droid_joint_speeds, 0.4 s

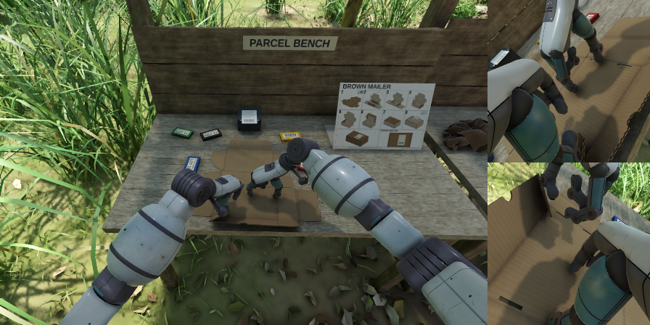R joints 44 27 -44 78 74 -70 -59, 665 -76 22, 0 1 -100, 9 100 1, 49, tips 23 11 153, 21 106 155, 9 54 91. L joints 22 22 -30 108 26 -67 2, 596 49 56, 5 -3 -100, -83 56 -6, 17, tips 25 -32 133, 26 -84 135, 8 -54 93. Torso joints 564. Base. Head 0 46. Camera 111 0 766, 70 0 -72, 0 -100 0

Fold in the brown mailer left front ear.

[0.00, 0.00, 0.00, 0.00, 0.00, 0.00, 0.00, 0.60, 0.000, 0.000, 0.000, 0.000, 0.000, 0.000, 0.000, 0.000, 0.000, -0.01, 0.06, -0.08, 0.03, 0.16, 0.05, -0.19, 0.86, -0.001, 0.001, 0.003, 0.000, 0.000, 0.000, 0.000, 0.000, 0.000, 0.000, 0.000, 0.000, 0.000, 0.00, 0.00]
